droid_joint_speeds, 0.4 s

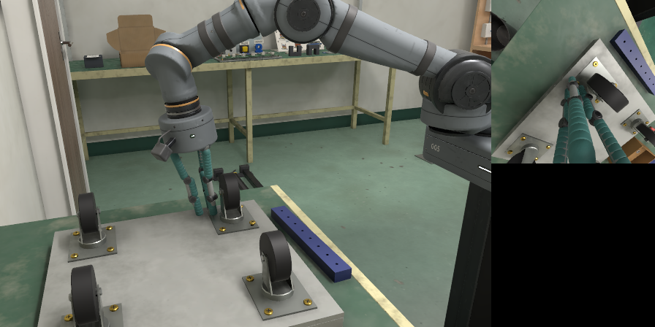R joints -23 44 59 58 -28 85 46, 613 -118 827, -16 0 -99, -99 2 16, 19. Torso joints 696. Base. Camera 754 652 1215, -26 -90 -36, -96 29 -2

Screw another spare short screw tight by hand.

[-0.03, -0.04, -0.07, 0.17, -0.04, -0.18, -0.57, 1.00, 0.000, 0.000, 0.000, 0.000]
